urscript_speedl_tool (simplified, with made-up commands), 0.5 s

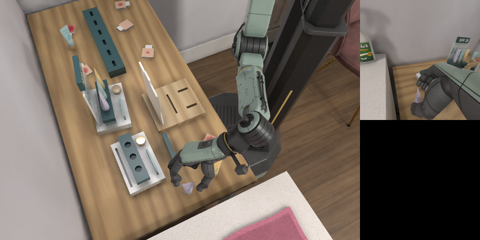R 28 813 240, -17 88 -44, -95 -3 31, 48, tips 20 23 148, 30 89 150, 8 90 149, -13 48 79. Base. Camera 934, 0 88 48, 100 0 0

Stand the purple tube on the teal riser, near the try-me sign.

speedl(in_tool([-0.052, -0.002, 0.099, 0.00, 0.00, 0.00]), a=5)
rq_move(157)
set_thumb([0.000, 0.006, 0.000])
set_index([0.002, -0.001, -0.001])
set_middle([-0.002, -0.002, -0.001])
set_ring([0.003, 0.000, 0.000])
set_base([0.000, 0.000, 0.000])
